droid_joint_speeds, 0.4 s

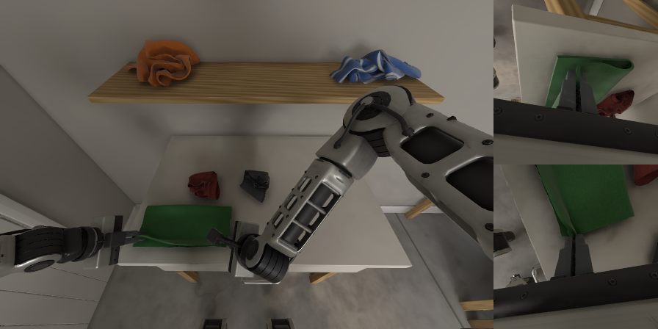R joints 84 0 -138 120 -164 61 70, 283 42 829, 40 38 -83, 91 -14 38, 2. L joints 37 89 -90 122 38 -17 153, 299 309 825, 40 -33 -85, 91 10 39, 3. Torso joints 474. Base. Head 0 49. Camera 118 0 1345, 66 0 -75, 0 -100 0

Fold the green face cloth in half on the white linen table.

[0.00, 0.00, 0.00, 0.00, 0.00, 0.00, 0.00, 0.75, -0.01, 0.00, 0.00, 0.01, -0.05, -0.01, 0.06, 0.75, 0.000, 0.000, 0.000, 0.000, 0.00, 0.00]
